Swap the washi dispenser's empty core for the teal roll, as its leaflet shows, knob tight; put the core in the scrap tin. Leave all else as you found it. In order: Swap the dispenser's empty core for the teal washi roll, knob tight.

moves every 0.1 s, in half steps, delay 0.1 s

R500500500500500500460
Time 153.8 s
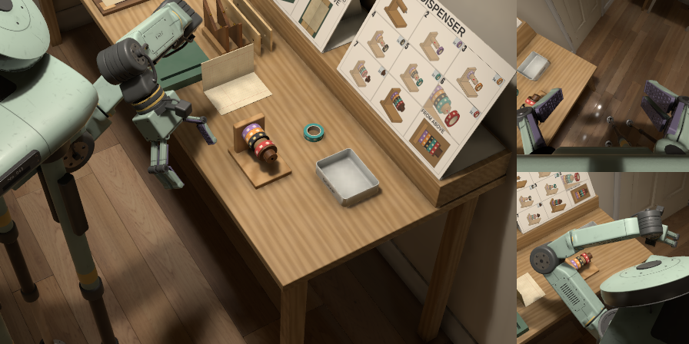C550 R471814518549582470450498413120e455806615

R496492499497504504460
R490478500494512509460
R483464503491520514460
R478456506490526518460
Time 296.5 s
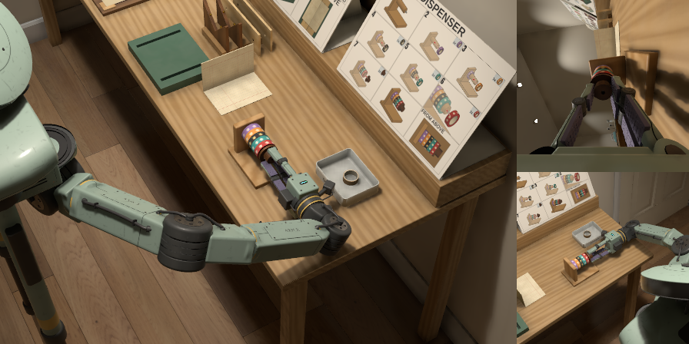C550 R509875574450500587487599493030e467834487

R500500500545500421500
R500500498554500405500e489548475
R500500498554500403500
R500500500557500401500e489552482
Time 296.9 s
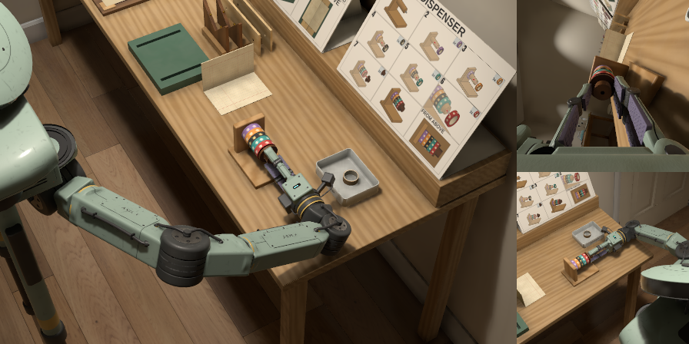C550 R509875574450500586533593519037e465841483

R500502500557500401500
R500500500556500403500e488556487
R500500500556500403500
R500500500556500403500e487554493
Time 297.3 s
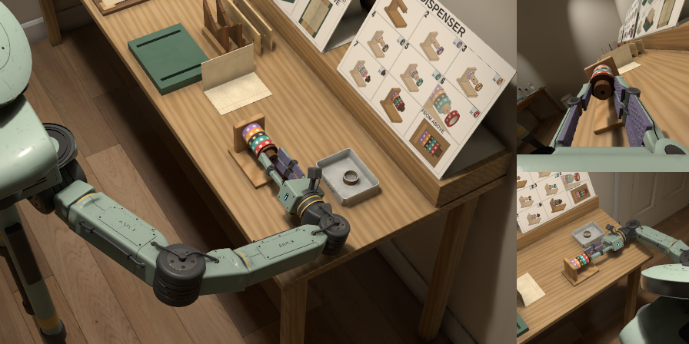C550 R509875574450500586581534547037e463853479

R498500500556500403500
R498502500557500401500e489558502
R500502500553500409481
R502500500532500445500
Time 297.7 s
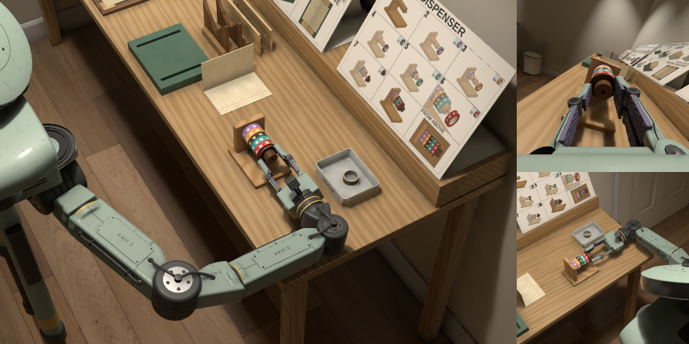C550 R509875574450500586577454545037e460865479

R502500500504500493500
R500498500475500542500e503470495
R498500500455500579500
R498500500446500595500e511438496
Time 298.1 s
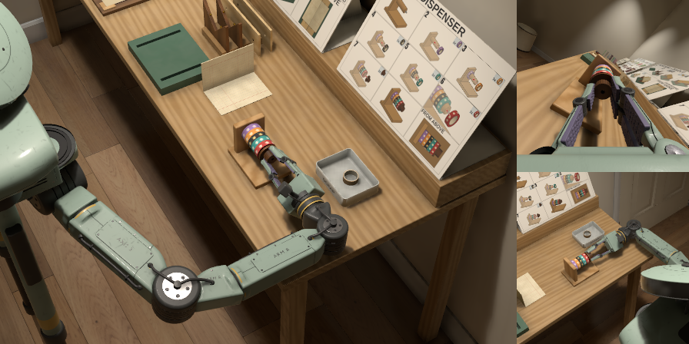C550 R509875574450500586571443541026e460867479

R500498500443500599500
R500498500443500599490e513438505
R500498500444500597500
R500498500444500597500
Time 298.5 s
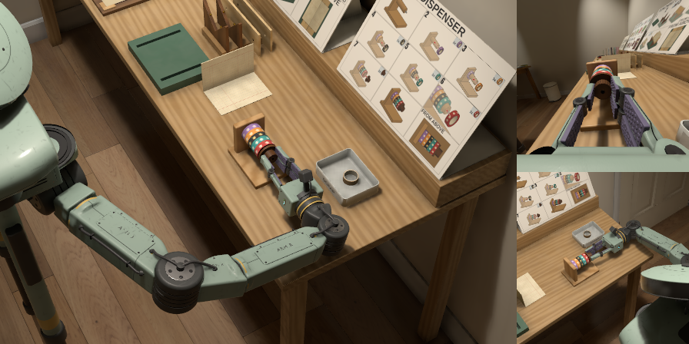C550 R509875574450500587585521549025e462855479

R500498502443500599500
R500498502444500597500e518434524
R502498502446498595500
R502498502446500595500e516446530
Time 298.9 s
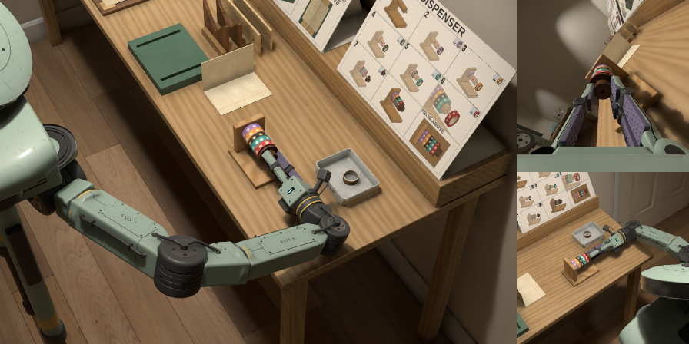C550 R509875574450500587543587525025e464843481

R502498502449500590512
R502500502468500555500
R502500502491500514500
hold
